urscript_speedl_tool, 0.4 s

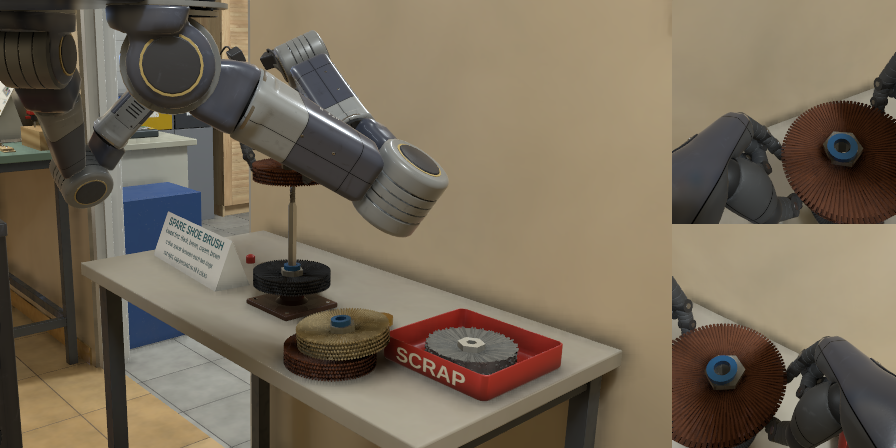R -23 219 1268, -23 94 24, 72 0 70, 26, tips 12 19 124, 14 76 125, 6 44 73, -10 40 65, -21 39 58. L -120 217 1365, 24 94 -24, -71 0 -71, 25, tips 12 -19 124, 14 -75 125, 6 -44 72, -10 -40 65, -21 -39 58. Base. Camera 473, 0 23 97, 100 -2 0

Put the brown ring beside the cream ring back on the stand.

speedl(in_tool([-0.022, 0.003, 0.057, -0.01, 0.01, 0.01]), a=5) # right
rq_move(191) # right
set_thumb([0.000, 0.000, 0.000]) # right
set_index([0.000, 0.000, 0.000]) # right
set_middle([0.000, 0.000, 0.000]) # right
set_ring([0.000, 0.000, 0.000]) # right
set_little([0.000, 0.000, 0.000]) # right
speedl(in_tool([-0.019, -0.005, 0.059, 0.00, 0.00, 0.00]), a=5) # left
rq_move(193) # left
set_thumb([0.000, 0.000, 0.000]) # left
set_index([0.000, 0.000, 0.000]) # left
set_middle([0.000, 0.000, 0.000]) # left
set_ring([0.000, 0.000, 0.000]) # left
set_little([0.000, 0.000, 0.000]) # left
set_base([0.000, 0.000, 0.000])
